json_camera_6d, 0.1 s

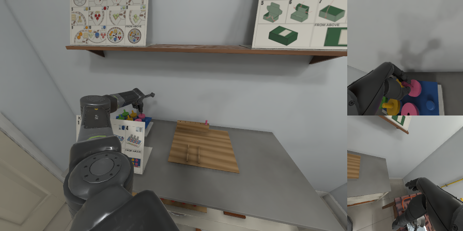R 427 79 8, 0 81 58, 77 -37 52, 96, tips 15 -12 123, 21 106 124, 4 106 125, -13 107 122, -28 104 102. L -259 -35 921, -2 79 62, 42 57 -71, 5, tips 14 -35 125, 24 -54 127, 6 -57 126, -9 -41 64, -22 -39 58. Base. Head 50 35. Camera 657, 0 -81 -58
{"right": {"position": [0.427, 0.079, 0.008], "rotation": [-0.638, -0.451, 0.624, 0.770, -0.369, 0.521], "gripper": 0.096, "thumb": [0.015, -0.012, 0.123], "index": [0.021, 0.106, 0.124], "middle": [0.004, 0.106, 0.125], "ring": [-0.013, 0.107, 0.122], "little": [-0.028, 0.104, 0.102]}, "left": {"position": [-0.259, -0.035, 0.921], "rotation": [0.906, -0.248, 0.342, 0.422, 0.566, -0.708], "gripper": 0.005, "thumb": [0.014, -0.035, 0.125], "index": [0.024, -0.054, 0.127], "middle": [0.006, -0.057, 0.126], "ring": [-0.009, -0.041, 0.064], "little": [-0.022, -0.039, 0.058]}, "base": [0.000, 0.000, 0.000], "head": [0.880, 0.619]}

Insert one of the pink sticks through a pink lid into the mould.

{"right": {"position": [0.427, 0.080, 0.008], "rotation": [-0.638, -0.452, 0.623, 0.770, -0.369, 0.521], "gripper": 0.096, "thumb": [0.015, -0.012, 0.123], "index": [0.021, 0.106, 0.124], "middle": [0.004, 0.106, 0.125], "ring": [-0.013, 0.107, 0.122], "little": [-0.028, 0.104, 0.102]}, "left": {"position": [-0.259, -0.022, 0.931], "rotation": [0.906, -0.250, 0.341, 0.423, 0.565, -0.708], "gripper": 0.000, "thumb": [0.015, -0.040, 0.123], "index": [0.023, -0.050, 0.125], "middle": [0.006, -0.056, 0.125], "ring": [-0.010, -0.041, 0.064], "little": [-0.021, -0.040, 0.058]}, "base": [0.000, 0.000, 0.000], "head": [0.879, 0.619]}
